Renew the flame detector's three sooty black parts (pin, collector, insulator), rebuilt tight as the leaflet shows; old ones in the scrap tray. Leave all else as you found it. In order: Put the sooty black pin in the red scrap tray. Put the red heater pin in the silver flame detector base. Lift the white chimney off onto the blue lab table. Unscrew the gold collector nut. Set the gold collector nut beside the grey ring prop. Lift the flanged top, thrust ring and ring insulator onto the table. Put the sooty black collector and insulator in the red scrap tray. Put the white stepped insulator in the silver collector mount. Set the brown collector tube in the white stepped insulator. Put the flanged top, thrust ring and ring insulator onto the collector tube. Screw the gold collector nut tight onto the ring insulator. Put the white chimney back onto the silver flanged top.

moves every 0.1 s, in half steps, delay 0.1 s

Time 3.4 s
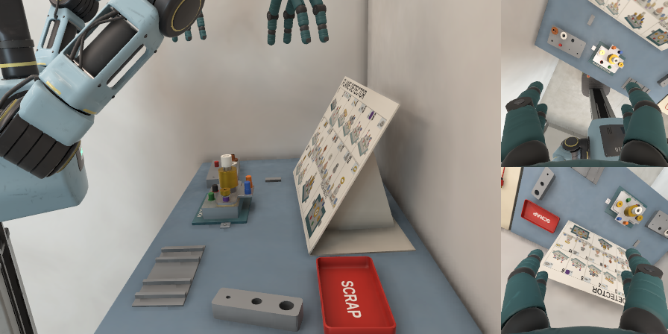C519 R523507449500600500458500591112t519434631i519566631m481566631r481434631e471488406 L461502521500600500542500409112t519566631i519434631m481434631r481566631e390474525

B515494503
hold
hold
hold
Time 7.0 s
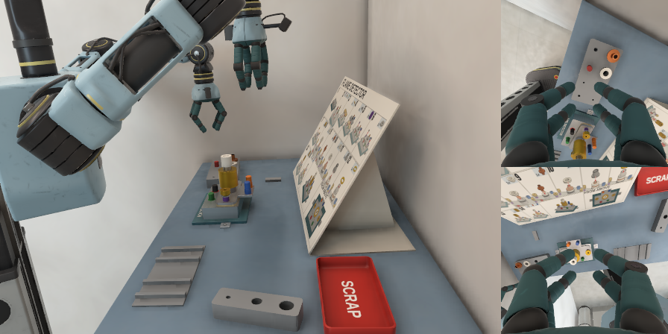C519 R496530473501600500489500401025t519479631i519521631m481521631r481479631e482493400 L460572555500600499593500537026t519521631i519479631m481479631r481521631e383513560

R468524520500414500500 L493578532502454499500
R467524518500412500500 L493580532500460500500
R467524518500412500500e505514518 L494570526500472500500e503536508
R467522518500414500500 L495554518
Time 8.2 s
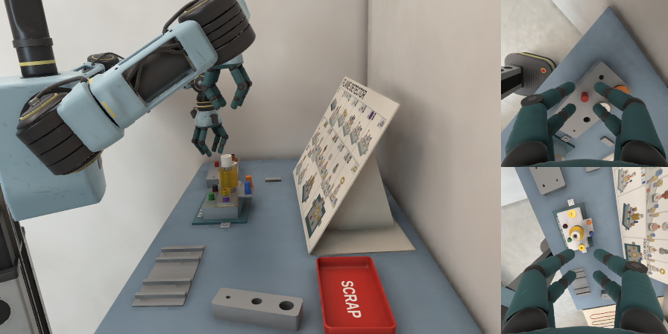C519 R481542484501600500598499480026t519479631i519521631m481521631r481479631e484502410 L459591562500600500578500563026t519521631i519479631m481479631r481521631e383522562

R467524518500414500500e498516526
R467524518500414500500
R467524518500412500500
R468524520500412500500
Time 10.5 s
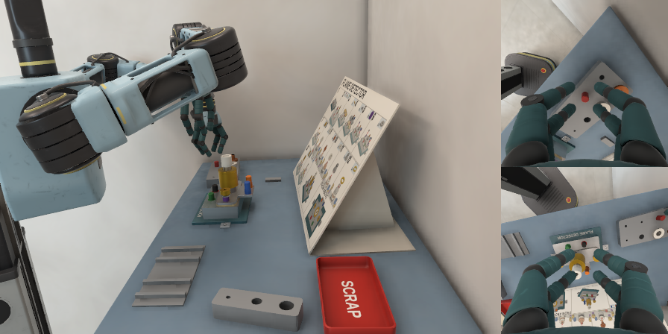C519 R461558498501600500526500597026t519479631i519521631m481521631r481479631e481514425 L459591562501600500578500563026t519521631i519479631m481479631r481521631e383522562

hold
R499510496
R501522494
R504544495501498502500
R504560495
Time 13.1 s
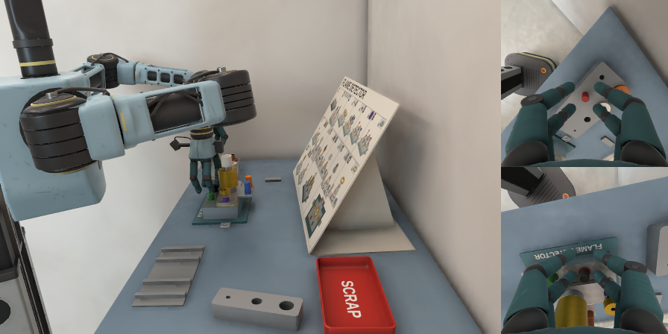C519 R462597498500600500525500597019t519483631i519518631m481518631r481482631e485531425 L459591562500600500578500563026t519521631i519479631m481479631r481521631e383522562

Rt500505500i500495500m500495500r500505500
Rt500505500i500495500m500495500r500505500
Rt500505500i500495500m500495500r500505500
Rt500505500i500495500m500500499r500500499
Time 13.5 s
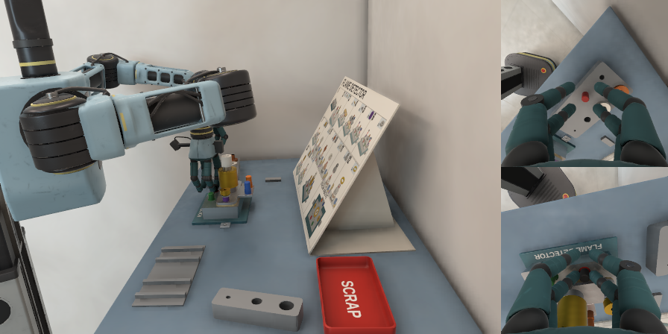C519 R462597498500600500525500597008t519488631i519512631m481514632r481486632e485531425 L459591562500600500578500563026t519521631i519479631m481479631r481521631e383522562

Rt500505500i500495500m500500499r500500499
Rt500505500i500495500
Rt500505500i500495500
Rt500502499i500497499m500496499r500504499
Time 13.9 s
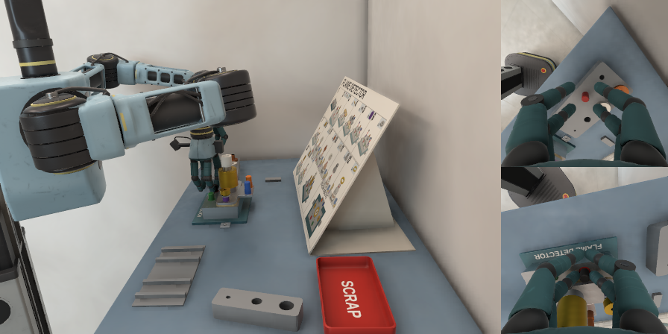C519 R462597498500600500525500597000t519494632i519508632m481515631r481485631e485531425 L459591562500600500578500563026t519521631i519479631m481479631r481521631e383522562

Rt500502498i500495497m500494498r500506498
R499496498t500503498i500494497m500493498r500507498
R499490498i500495498
R499476498
R498458497
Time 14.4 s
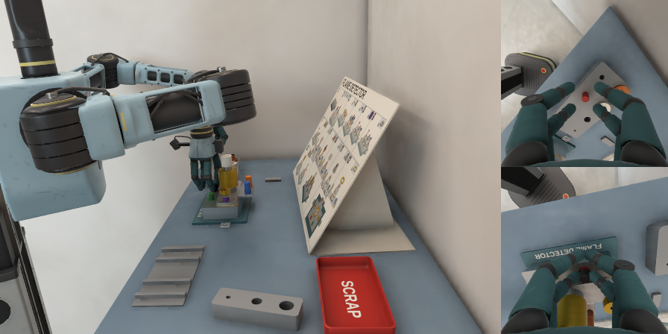C519 R462596498500600500525500597000t519494631i519507631m481514631r481486631e485530425 L459591562500600500578500563026t519521631i519479631m481479631r481521631e383522562

R493452497
R486460498
R474470487500502500500
R463472472500506500500
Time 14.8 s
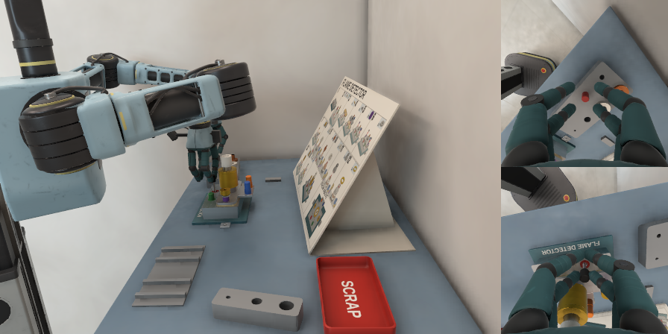C519 R460590498500600500526500597000t519494631i519507631m481514631r481486631e484527425 L459591562500600500578500563026t519521631i519479631m481479631r481521631e383522562

R467468442499512498500i500496498
R484464411499520498500
R506464383498528497500
R528466368498536497500
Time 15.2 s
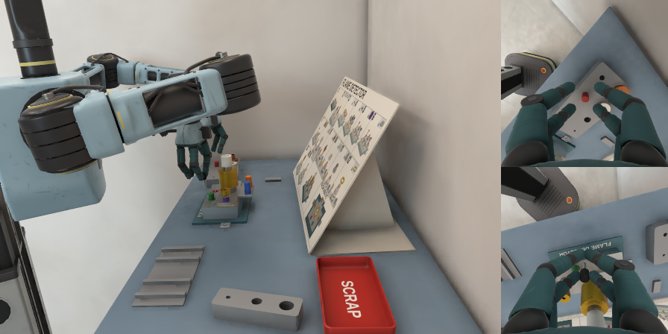C519 R457584486501600500534499594000t519494631i519507631m481514631r481486631e489523417 L459591562501600500578500563026t519521631i519479631m481479631r481521631e383522562

R543472363497542495500
R553476363495544496500t500502499e529478370
R560480366495546496500e518480365
R564482365494546495500
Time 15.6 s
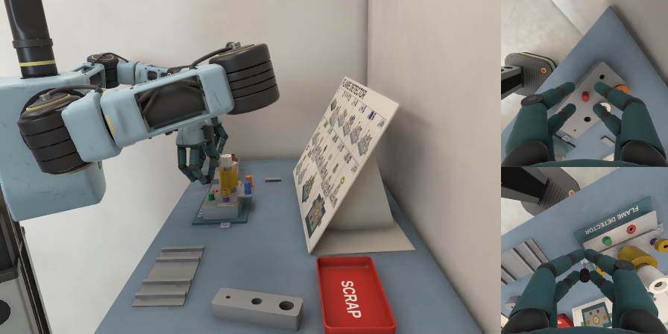C519 R465580465503600499555499583000t519494631i519507631m481514631r481486631e494519396 L459591562500600500578500563026t519521631i519479631m481479631r481521631e383522562

R568484367492546496500
R571486368492544496500
R575488370493544497500
R576490371493544497500i500497498
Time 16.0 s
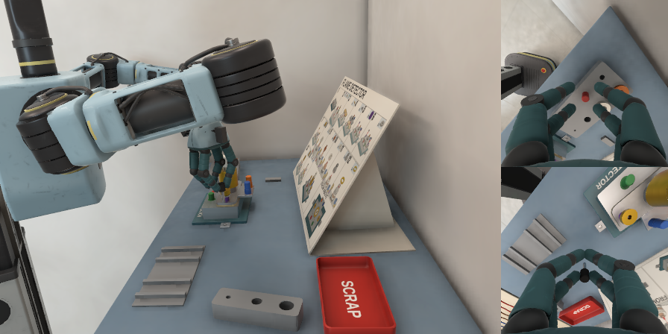C519 R476578444505600495574500567000t519494631i519507631m481514631r481486631e493520372 L459591562501600500578500563026t519521631i519479631m481479631r481521631e383522562

R579492372492546496500
R581496371492546496500
R583498374492546496500e443522391
R584502376493546497500e441522405
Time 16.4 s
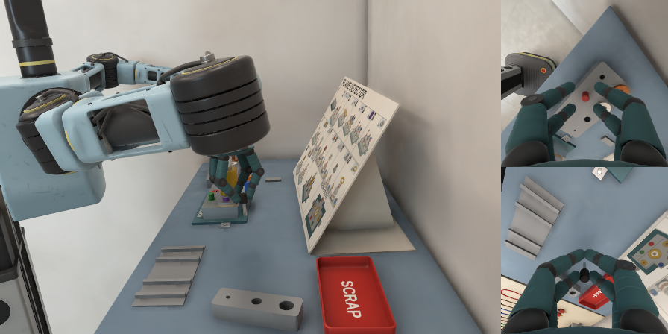C519 R489577423505599491589500546000t519494631i519507630m481514631r481486631e485523352 L459591562500600500578500563026t519521631i519479631m481479631r481521631e383522562

R587504376493544497500
R588508378492544499500
R590512381491544497500
R591518383491546497500
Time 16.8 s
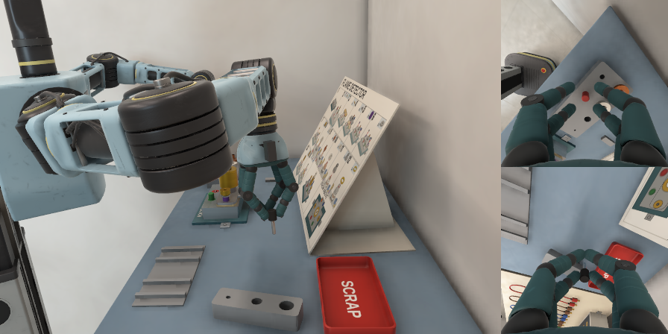C519 R503578404502599487597501523000t519494631i519507630m481514631r481486631e476527339 L459591562500600500578500563026t519521631i519479631m481479631r481521631e383522562

R596524387491546497500
R599532390492544499500
R598542403492538499500
R593552416494530499500
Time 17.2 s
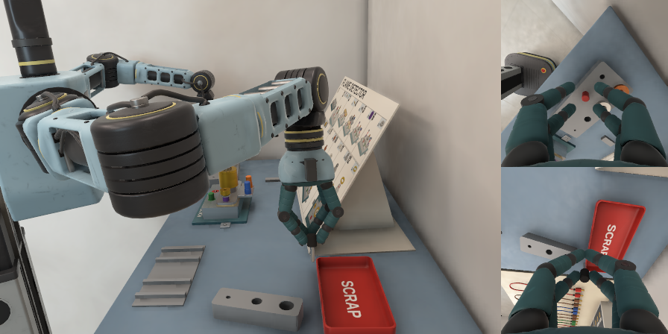C519 R519582387499599483600501499000t519494631i519507630m481514631r481486631e472530336 L459591562500600500578500563026t519521631i519479631m481479631r481521631e383522562

R577554439496520498500
R557548460
R535534480
R518518490
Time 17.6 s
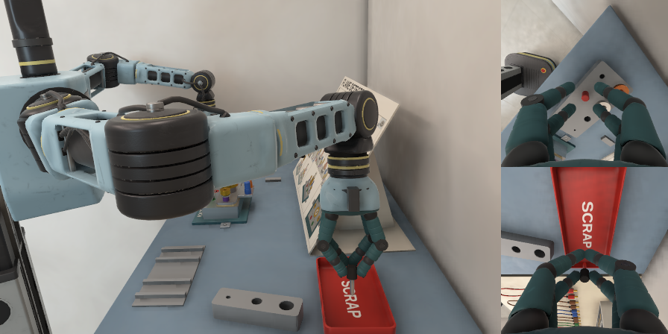C519 R530590379497598482600501490000t519494631i519507630m481514631r481486631e474531338 L459591562500600500578500563026t519521631i519479631m481479631r481521631e383522562

hold
R500502497
hold
hold
hold
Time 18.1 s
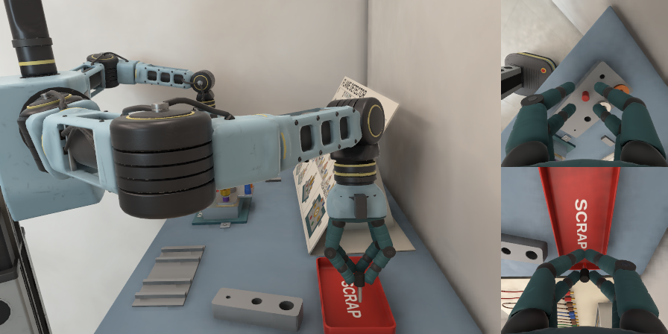C519 R531591378498598481600500490000t519494631i519507630m481514631r481486631e474532338 L459591562500600500578500563026t519521631i519479631m481479631r481521631e383522562

hold
R496498501
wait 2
R497498500500502500500
hold
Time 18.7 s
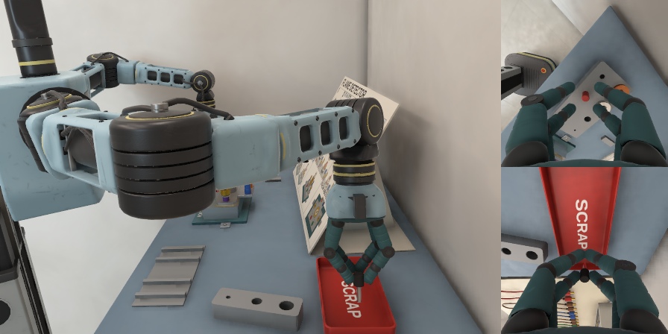C519 R530591378498598481600500490000t519494631i519507630m481514631r481486631e474532338 L459591562500600500578500563026t519521631i519479631m481479631r481521631e383522562

hold
hold
R495508496500498500500
R491520494
R491536494499498498500
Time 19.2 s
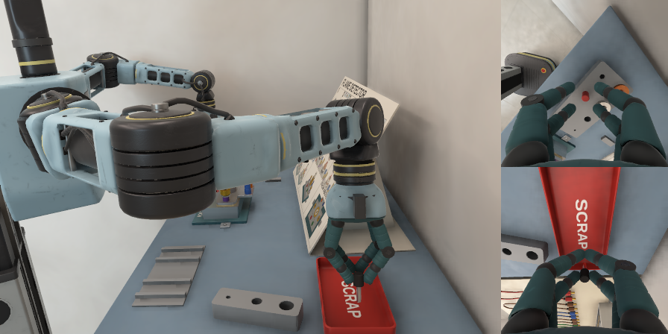C519 R530592378498598481599500490000t519494631i519507630m481514631r481486631e474532337 L459591562500600500578500563026t519521631i519479631m481479631r481521631e383522562

R494546495
R497542500
R498534504
R499522513500500500500e514496512 Le504500499
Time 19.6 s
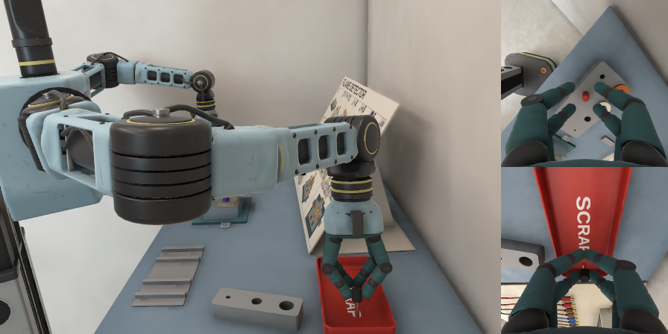C519 R529599377498598481600500490000t519494631i519507630m481514631r481486631e474533338 L459591562500600500578500563026t519521631i519479631m481479631r481521631e383522562

R499518520
R500516524
R501518526
R500518522
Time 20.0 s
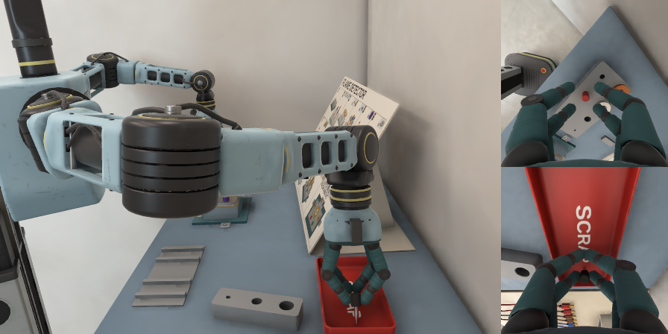C519 R530602381498598480600500490000t519494631i519507630m481514631r481486631e477533340 L459591562500600500578500563026t519521631i519479631m481479631r481521631e383522562

R499518520
hold
hold
hold
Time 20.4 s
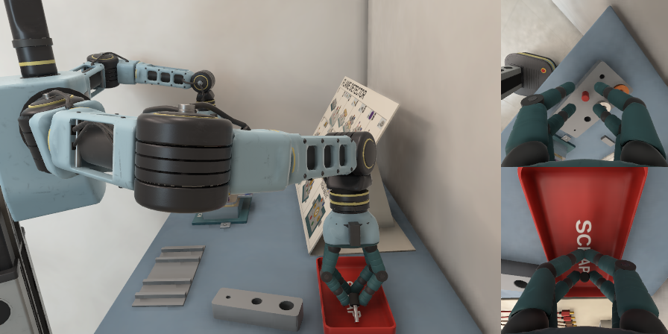C519 R530605384498598480600500490000t519494631i519507630m481514631r481486631e478533342 L459591562500600500578500563026t519521631i519479631m481479631r481521631e383522562

hold
Ri500497499
Rt500497500i500501500m500498499r500502499
Rt500489501i500510501m500504500r500496500
Rt500484500i500515500m500508500r500492500
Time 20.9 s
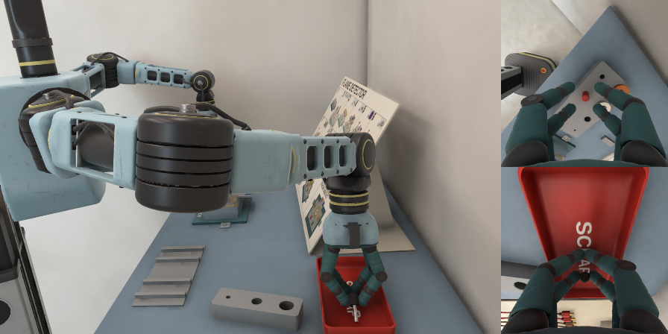C519 R530605384498598481600500490003t519490631i519509630m481515631r481485631e478533342 L459591562500600500578500563026t519521631i519479631m481479631r481521631e383522562

Ri500514500m500508500r500492500
Ri500508500
Rt500497500
Rm500501500r500499500
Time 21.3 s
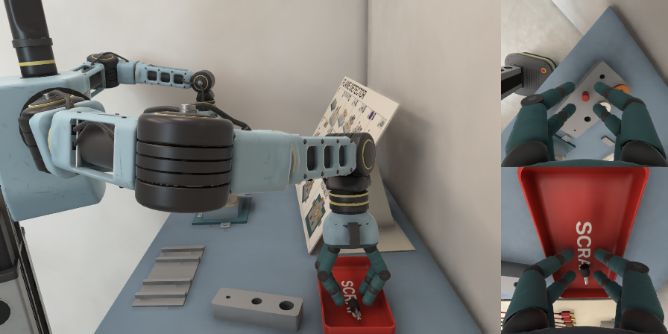C519 R530605384498598481600500490028t519478631i519522631m481522631r481478631e478533342 L459591562500600500578500563026t519521631i519479631m481479631r481521631e383522562

Rt500500501 L499500498
R500486500t500501500 L502510499
R500470500t500501500 L502522499
R498448501 L502536499
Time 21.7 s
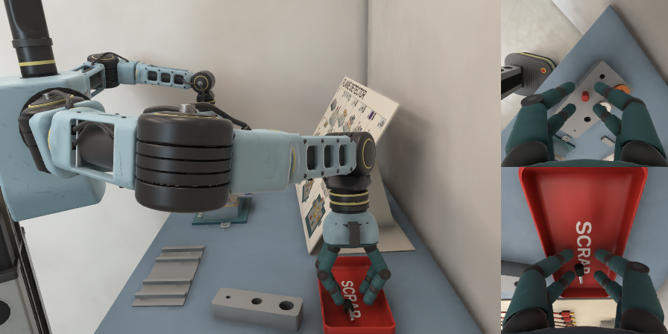C519 R530603384498598481600500490028t519478631i519522631m481522631r481478631e478533342 L459592562500600500578500563026t519521631i519479631m481479631r481521631e384522562

R497434502500502500500 L499546498498500501500
R490422514500516500500 L499542498
R485420527503536500500 L499532498500500500500
R480426541504556499500
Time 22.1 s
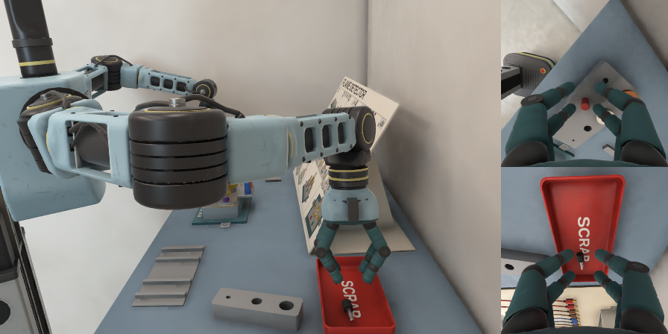C519 R529592386497598481599500483028t519478631i519522631m481522631r481478631e477531341 L459599562500600499578501563026t519521631i519479631m481479631r481521631e385524562

R475434552506572498500
R472442558506580498500 L497502500
R470448562505584497500e514478520
R468454566507584495500
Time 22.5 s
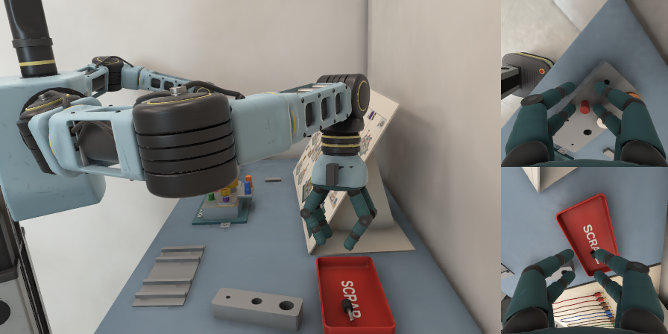C519 R525582395492599487583500444028t519478631i519522631m481522631r481478631e480528344 L459600562500600500578500563026t519521631i519479631m481479631r481521631e385524562

R466458567507586495500
R466462570505586494500
R466464570504586495500
R464468571504586495500
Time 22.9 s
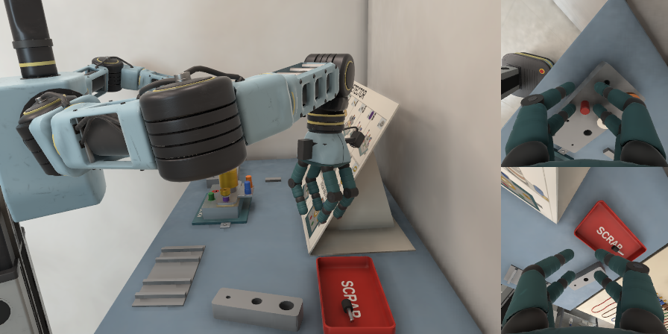C519 R520576406491599494548499412028t519478631i519522631m481522631r481478631e482525347 L459600562500600500578500563026t519521631i519479631m481479631r481521631e385524562

R463470572503586493500
R463472572503586493500
R460474572501586492500
R460476572501586492500e517476535
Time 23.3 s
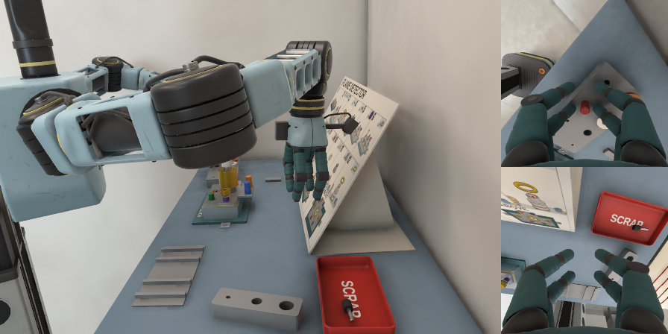C519 R514571418493600499502499400028t519478631i519522631m481522631r481478631e484523351 L459600562500600500578500563026t519521631i519479631m481479631r481521631e385524562

R458480573500586493500e517472539
R459484575500586493500
R457488574498584494500
R457494571498576494500
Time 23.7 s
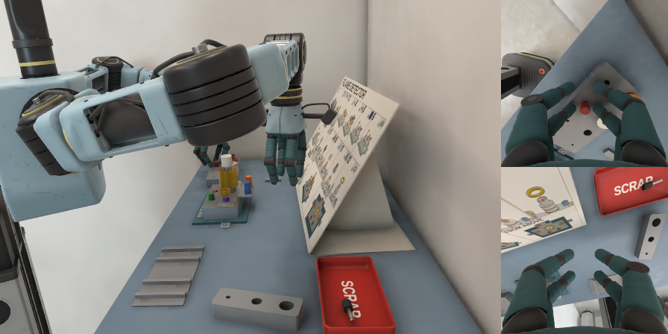C519 R508568431498600500455499411028t519478631i519522631m481522631r481478631e487519358 L459600562500600500578500563026t519521631i519479631m481479631r481521631e385524562

R456500567499564496500
R463506555500546497500
R470510541499528498500 L499498498
R482508523
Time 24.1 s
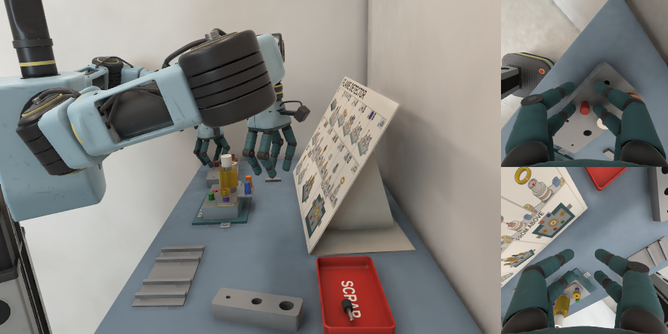C519 R502569441500600500431500428028t519478631i519522631m481522631r481478631e490516365 L459600562500600500578500563026t519521631i519479631m481479631r481521631e385524562

R490504510500504500500
L499498498
hold
R498500497
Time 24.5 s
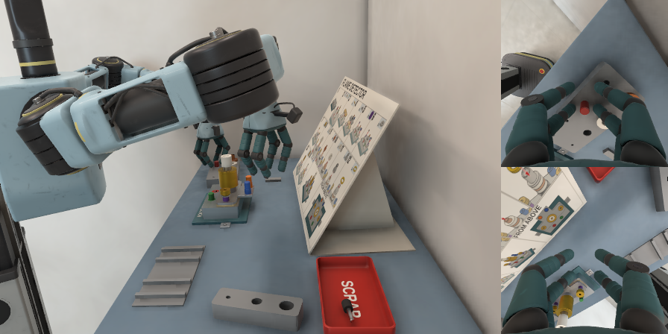C519 R501569442500600499429500429028t519478631i519522631m481522631r481478631e490516367 L459600562500600500578500563026t519521631i519479631m481479631r481521631e385524562

hold
Rt500498501i500502501m500502501r500498501
Rt500487503i500513503m500513503r500487503
Rt500473503i500528503m500528503r500472503
Rt500463500i500538500m500538500r500462500
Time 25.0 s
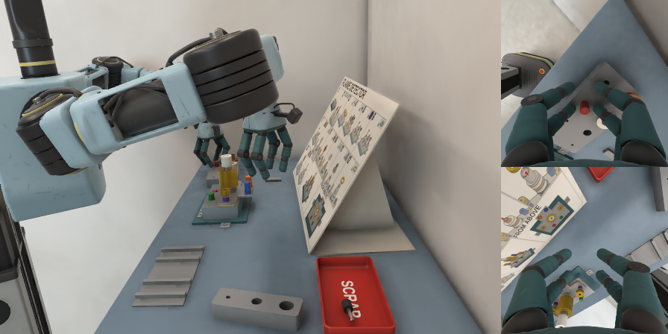C519 R501569442500600499429500429052t519465634i519533634m481533634r481467634e490516367 L459600562500600500578500563026t519521631i519479631m481479631r481521631e385524562

Rt500471497i500533497m500533497r500467497
Rt500482496
Rt500492498
hold
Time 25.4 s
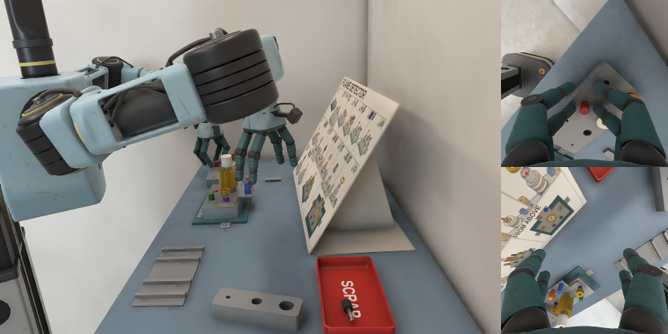C519 R501569442500600499429500429112t519435631i519565631m481565631r481435631e490516367 L459600562500600500578500563026t519521631i519479631m481479631r481521631e385524562

hold
Rt500512500i500488500m500488500r500512500 Lt500494500i500505500m500505500r500496500
hold
Rt500511500i500488500m500489500r500511500 Lt500494500r500495500
Rt500510499i500489499m500489499r500511499 Lt500494500i500505500m500505500r500496500
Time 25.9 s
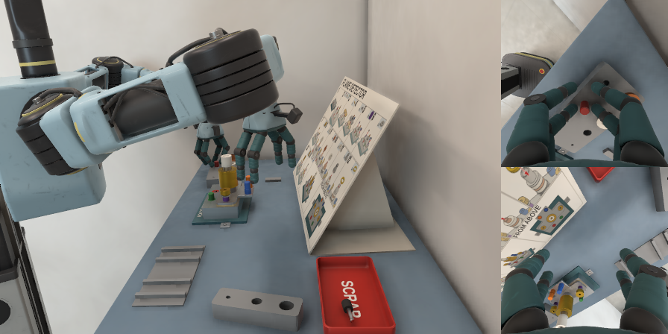C519 R501569442500600499429500429093t519446631i519554631m481555631r481445631e490516367 L459600562500600500578500563016t519515631i519483631m481483631r481517631e385524562

Rt500511498i500489498m500489499r500511499 Lt500494500i500504500m500504500r500496500
Rt500511493i500488492m500489494r500511494 Lt500494500i500505500m500505500r500496500
Rt500515485i500485486m500487487r500513487 Lt500494500i500505500m500502500r500495500
Rt500516483i500484483m500483482r500517482 Lt500494500i500505500m500499500r500501500
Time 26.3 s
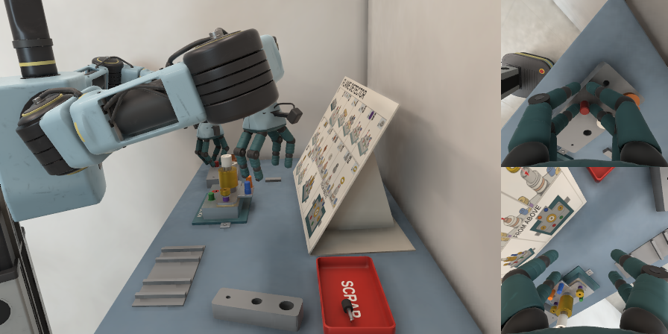C519 R501569442500600499429500429062t519461624i519540625m481541626r481459626e490516367 L459600562500600500578500563004t519508631i519488631m481486631r481514631e385524562

Rt500512486i500487486m500486485r500514485 Li500505500r500501500
Rt500509491i500491490m500490489r500510489 Li500505500
Rt500507496i500492495m500492494r500508494 Li500505500
Rt500502499i500497498m500497498r500503498 Lt500496498i500504498m500506498r500494498
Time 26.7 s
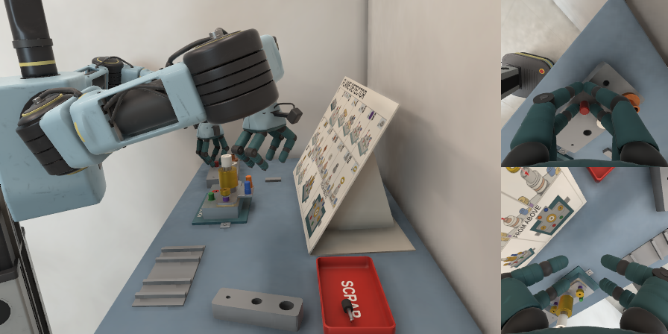C519 R501569442500600499429500429034t519476610i519525611m481526611r481474611e490516367 L459600562500600500578500563000t519505632i519492632m481485631r481515631e385524562

Rt500502499i500498498m500498498r500502498 Li500505497m500507498r500493498
Ri500499499m500501500r500499500 Lt500495498
Rt500503499i500496498m500498499r500502499
Rt500500501i500499500m500500499r500500499
Rt500501499i500497498m500497498r500503498 L499496498
Rt500500501i500500501m500498500r500502500 L499490498i500505498
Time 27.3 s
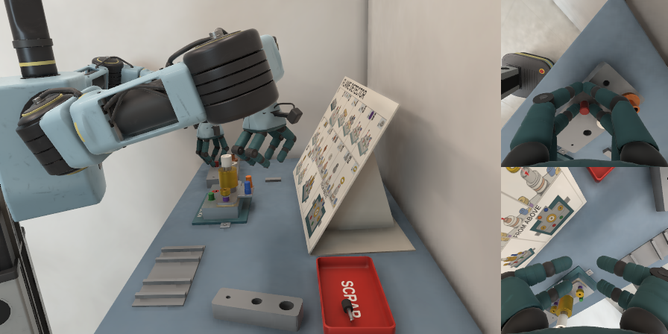C519 R501569442500600499429500429027t519478609i519522609m481524609r481476609e490516367 L459600562500600500578500563000t519504631i519491631m481487631r481514631e385524562

L499478498
Rt500500501i500501501 L499462498t500497498
L498452494i500504498
L498452487
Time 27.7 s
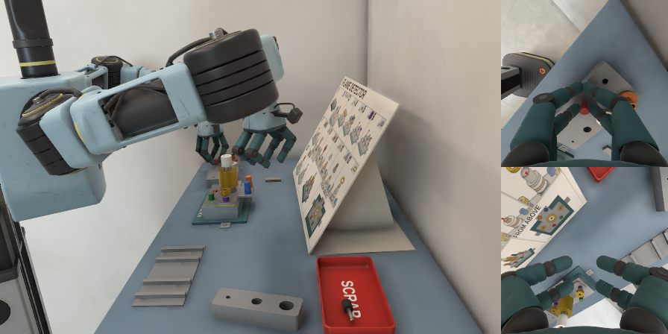C519 R501569442500600499429500429027t519478610i519522609m481522609r481478609e490516367 L460596562500600500578500563000t519504631i519491631m481487631r481514631e384523562

L499458467500494500500
L500466441500488500500
L501472414500478500500e514480495
L501476390498468501500e521474492
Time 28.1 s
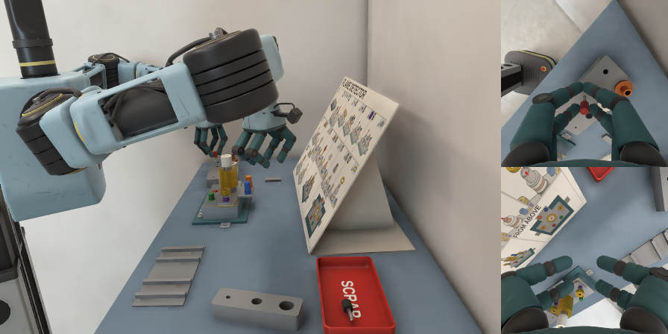C519 R501569442500600499429500429027t519478610i519522609m481522609r481478609e490516367 L460590556500600500575500566000t519504631i519491631m481487631r481514631e384521562

L501480375498462501500t500498499i500504498
L501484365498460501500
L502488362500458500500
L502490362500458500500
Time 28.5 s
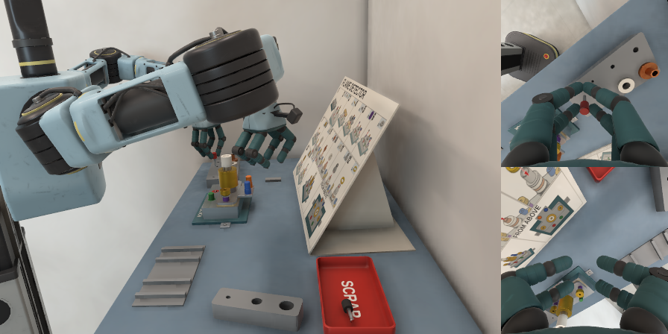C519 R501569442500600499429499429027t519478610i519522609m481522609r481478609e490516367 L460587537500600500560500580000t519504631i519491631m481487631r481514631e389517560

L502494362498458501500
L500496364497458500500
L499500369497460500500e573472464
L500502381497466500500
